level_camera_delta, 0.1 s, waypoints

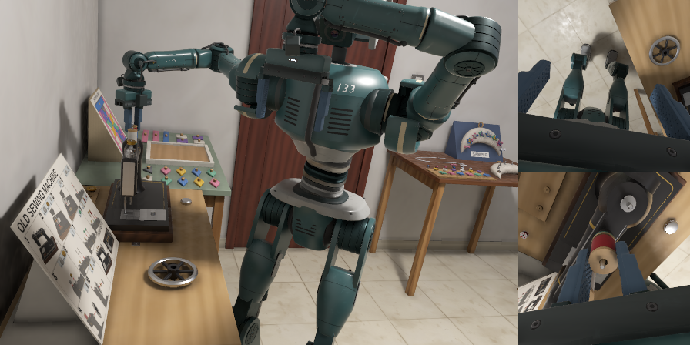R -364 359 1374, 0 100 0, 54 0 84, 27. L 78 154 808, 0 100 0, -89 0 46, 110. Base. Camera 641, 4 32 95, 99 -13 0

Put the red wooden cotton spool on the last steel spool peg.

R498504504499499501490 L499501500500500500500 B500501500
